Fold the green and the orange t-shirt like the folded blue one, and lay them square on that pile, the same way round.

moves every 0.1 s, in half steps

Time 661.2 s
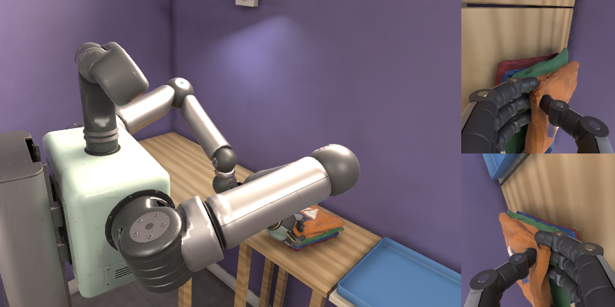C526 R571676474564560547446579473005t500491643i523505644m500514647r477509645e559581397 L551677505570560538547421539006t500509642i523491644m500486646r477490645e467586529

hold
hold
R499498498
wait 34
Rt500508497
Rt500507497r500497499
Rt500506498i500501501m500493498 L499496498
R500496500t500504498i500502501m500494498r500499500 L500494500t500496499i500500501m500505499r500501500
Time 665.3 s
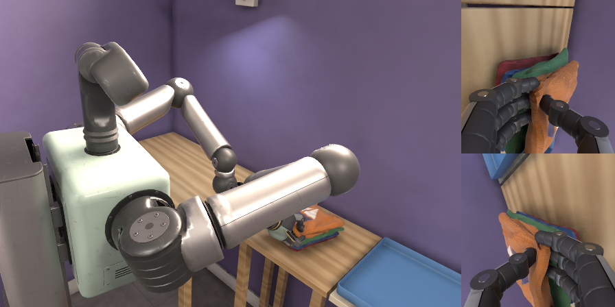C526 R571676474564560547446579473005t500491643i523506644m500514647r477509645e559581397 L551677505570560538547421539006t500509642i523491644m500486646r477490645e467586529

R502494499t500499500i500505502m500497499r500501501 L501494502t500502501i500496502m500501500r500497501
R502492499t500492501i500510502m500502500r500507501 L503494501t500508502i500493502m500497500r500494501
R502492499t500495502i500506502m500499500r500503501 L503492501t500507502i500495501m500499500r500495501
R503492501t500492501i500506501m500502500r500506500 L503492501t500510502i500493501m500495500r500493501
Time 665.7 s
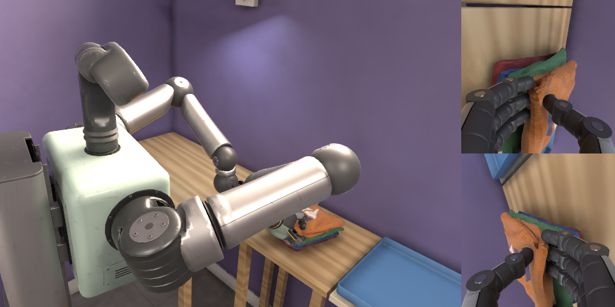C526 R572675474564560547446579473011t500486645i523513646m500514647r477514647e559580397 L552675506570560538547421539013t500515644i523486646m500485646r477485646e466585529

R503492501t500496501i500502501m500501500r500502500 L501492502t500505501i500497500m500498500r500497500
R503492501t500495500i500505500m500504500r500504500 L501492502t500506500i500495500m500496500r500495500
R503492501t500499500i500501500m500501500r500501500 L503492501t500502500i500498500m500499500r500499500
R502492499t500497500i500504500m500504500r500503500 L503492501t500504500i500495500m500496500r500496500
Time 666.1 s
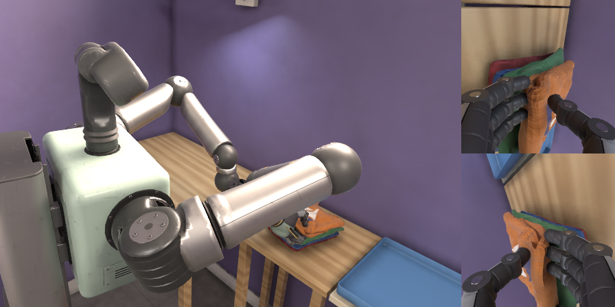C526 R572674475564560547446579473018t500482645i523516647m500517647r477517647e559579396 L552674506570560538547421539022t500521645i523481646m500481646r477481647e466584529

R502494499t500499500i500501500m500501500r500501500 L502492499t500502500i500498500m500498500r500498500
R500496500t500496500i500504500m500504500r500504500 L500494500t500505500i500495500m500495500r500495500
R500496500t500493500i500507500m500506500r500507500 Lt500507500i500493500m500493500r500493500
Rt500490500i500510500m500510500r500510500 Lt500507500i500493500m500493500r500493500
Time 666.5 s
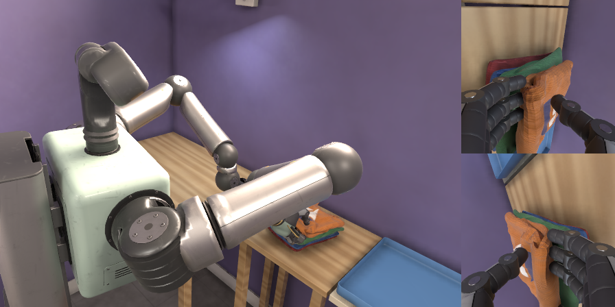C526 R573673475564560547446579473027t500477645i523521647m500521647r477522647e559579395 L553674507570560538547421539033t500526645i523475646m500475646r477476647e466584529

hold
hold
hold
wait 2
R494498496 L496498496
